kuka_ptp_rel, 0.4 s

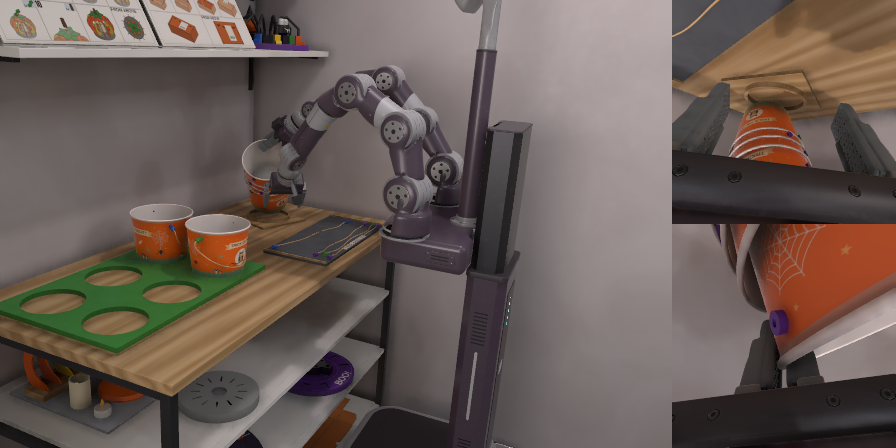R joints -1 34 -2 90 7 5 -42, 690 -173 263, 80 3 -60, -38 80 -46, 11. L joints -9 11 38 94 79 26 -114, 509 19 133, 40 -51 -76, 79 61 0, 94. Torso joints 681. Base. Camera -365 1659 628, 37 -88 -29, -91 -40 6

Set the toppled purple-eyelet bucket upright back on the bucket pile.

R: PTP_REL {A1 1.36, A2 0.17, A3 1.29, A4 -2.75, A5 9.51, A6 2.54, A7 -8.94}
R: GRIP(8.2)
